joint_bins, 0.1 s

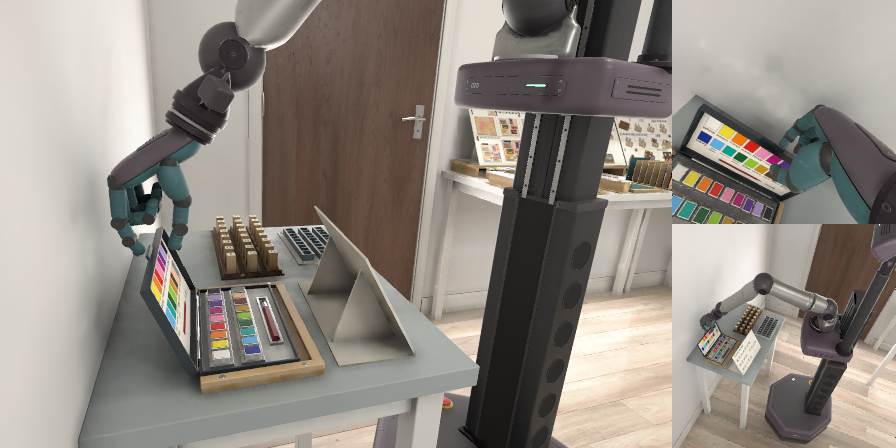R joints -9 69 -15 75 26 8 -4, 695 -17 125, -9 2 -100, 97 -24 -9, 14, tips 15 27 124, 15 67 126, 7 44 74, -10 40 66, -21 39 59. Torso joints 849. Base. Camera 774 505 300, -52 -81 -28, -85 53 5

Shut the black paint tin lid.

128 128 129 128 128 127 128 18 128 129 128 128 128 128 128 128 128 128 128 128 128 128 128 128 128 128 128
